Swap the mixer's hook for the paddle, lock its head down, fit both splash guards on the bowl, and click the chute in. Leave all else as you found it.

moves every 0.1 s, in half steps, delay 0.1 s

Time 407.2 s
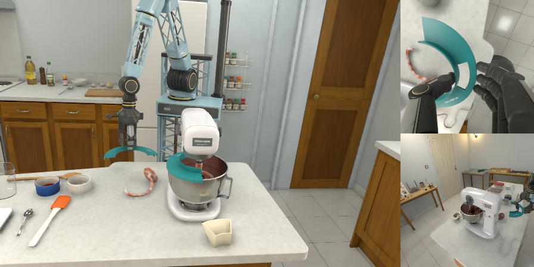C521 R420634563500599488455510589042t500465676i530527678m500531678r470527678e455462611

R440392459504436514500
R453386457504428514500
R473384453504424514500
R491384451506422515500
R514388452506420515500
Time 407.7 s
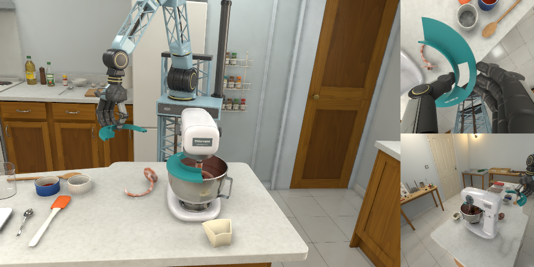C521 R410604552494599490410499543042t500465676i530527678m500531678r470527678e464455626

R535392453506420513500
R551398454508420513500
R566402453508420513500
R581410453511420512500
R594418458511422512500
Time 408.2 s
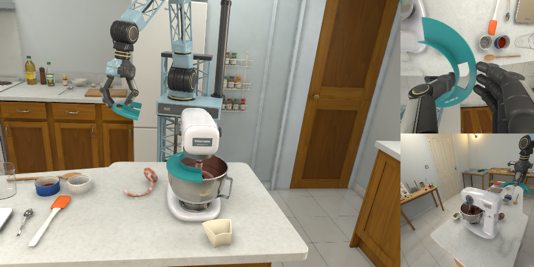C521 R424577540489599491405486471042t500465676i530527678m500531678r470527678e471452639

R602426460511424512500
R608434462511426510500
R614440462513428511500
R616450461514430509500
R622458463514432509500
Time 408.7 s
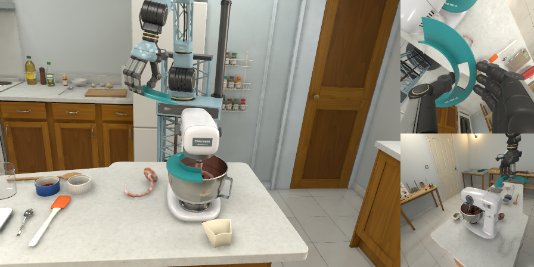C521 R453560530483598492447484417042t500465676i530527678m500531678r470527678e476451643

R623464465514432509500
R627470467514432509500
R629478467514432509500
R632486466516430510500
R633492467518428508500r500496499
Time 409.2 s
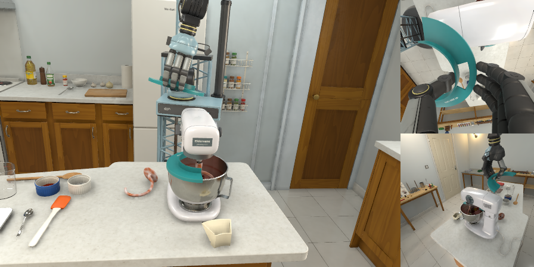C521 R487552521478597493508495400042t500465676i530527678m500531678r470527678e480453635

R634500465518428508500
R632510466518428508500
R629520467518428508500
R627530468520428509500
R623542467522426510500
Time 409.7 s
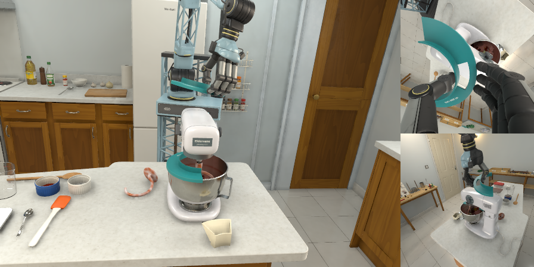C521 R521556513474596495568515428042t500465676i530527678m500531678r470527678e488458616

R616554467523424508500
R606566468523424508500
R594578470523426508500
R580592470521434507500
R567606470517446506500
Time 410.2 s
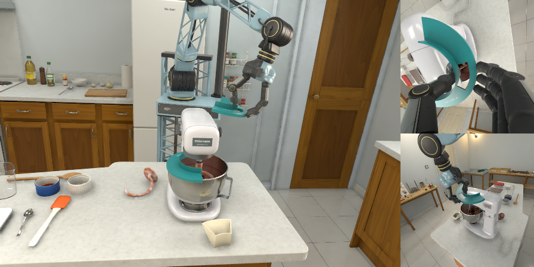C521 R548574505469595496595531490042t500465676i530527678m500531678r470527678e499472592

R550616470511462504500
R534624473506476500500
R516626476503488499500
R501622477500496500500
R496602482
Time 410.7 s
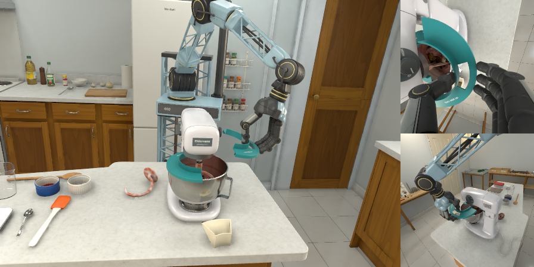C521 R556606498467594497594533512042t500465676i530527678m500531678r470527678e508488575

R494572487
R493538496
R494514498
hold
hold
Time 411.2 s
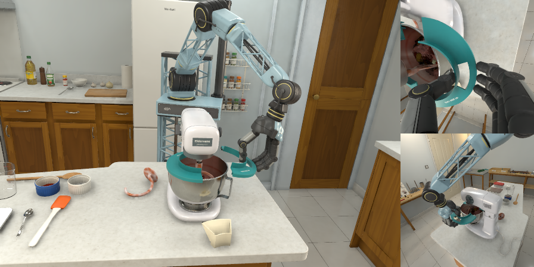C521 R556617496467594496594533511042t500465676i530527678m500531678r470527678e509492571

hold
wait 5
R487500500
R475502498501500503500
R457504496500500506500
R449506496499500508500
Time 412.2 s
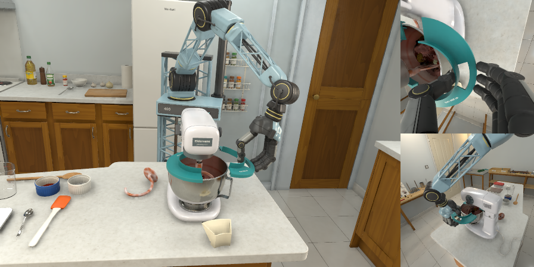C521 R552617496466594496593534511042t500465676i530527678m500531678r470527678e508491571

R445504494499500508500e480496497
R447502495502500507500
R453502495502500507500
R465502497
R473500497
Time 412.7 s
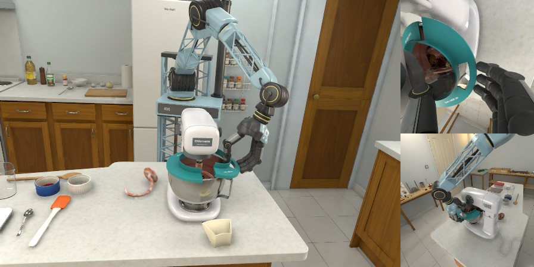C521 R539618494460592497591540512042t500465676i530527678m500531678r470527678e504490571

R478502497499500502500
R485504499
R496506501
hold
hold
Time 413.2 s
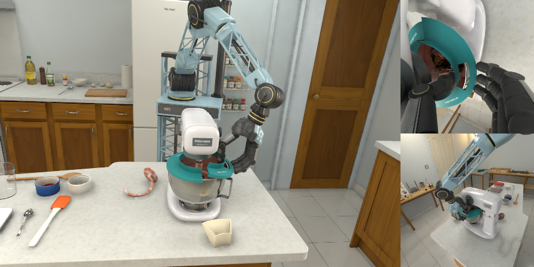C521 R535619494460591496591541512042t500465676i530527678m500531678r470527678e503490571

hold
hold
Rt500506499i500497500m500496499r500497500
R500500500t500502500i500499500m500499500r500499500
Rt500499500i500501500m500501500r500501500
hold
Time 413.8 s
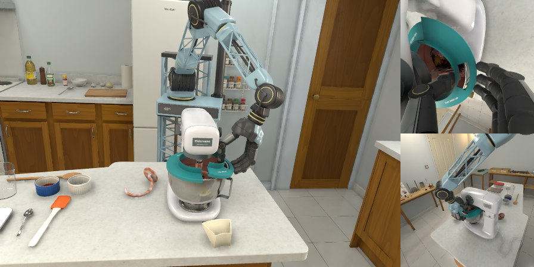C521 R535619494459591496591541512043t500465676i530528678m500531678r470527679e503490571

Rt500499500i500501500m500501500r500501500
R499500502499500502500t500499500i500501500m500501500r500501500
R504494501497500514500t500497500i500503500m500503500r500503500
R510488501496500526500t500493500i500509500m500506500r500508500
R516492501494500538500m500506500r500509500
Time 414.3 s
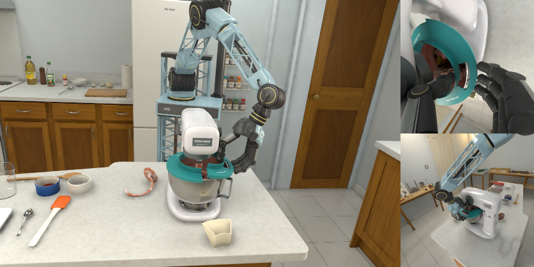C521 R536618494452587495587549511051t500461676i530532678m500535678r470531679e508492571

R518498502493500546500t500496500m500504500
R518506502494498549500t500499500i500503500m500501500
R518512502494498549500t500501500
R510518501494500544500
R502518501494500536500
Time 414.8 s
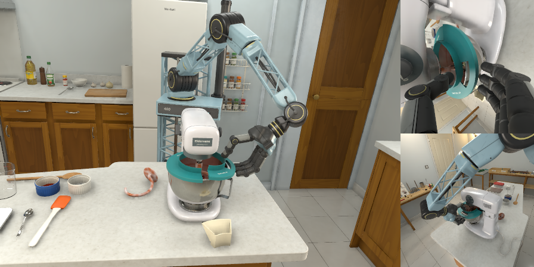C521 R539619494421561491561579508057t500458676i530538678m500538678r470538679e530506568

R492508499497500522500t500501500
R485494499
R487480500
R492472499
R492476499
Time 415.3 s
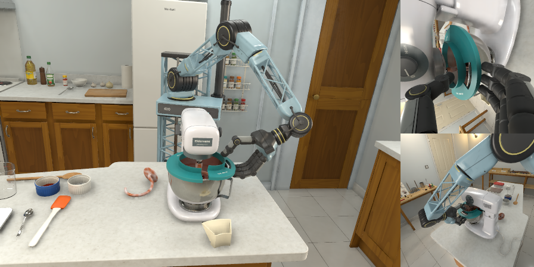C521 R537617494416553490553585507056t500459676i530538678m500538678r470538679e534508569

R485486499
R480494497
R478500497
R486506497
R496512501
